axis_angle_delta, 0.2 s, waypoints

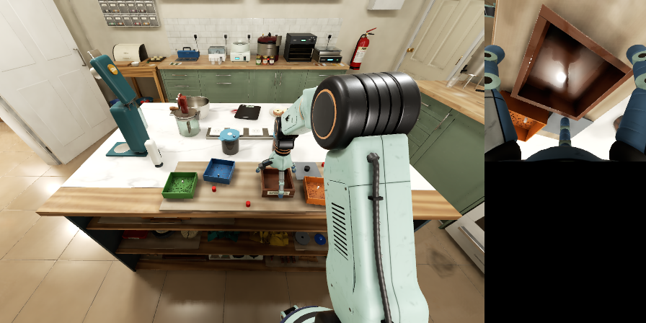R 469 -161 61, -1 0 -100, 92 -39 -1, 142, tips 0 -92 141, 80 46 140, -80 46 140. Base. Camera 49 178 629, 68 -29 -67, -39 -92 0

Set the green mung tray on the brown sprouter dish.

position: 0.0 0.0 0.7; rotation: 0.07 -1.00 -0.02 0.6; thumb: 0.0 0.1 0.0; index: 0.0 0.0 0.0; middle: 0.1 0.0 0.1
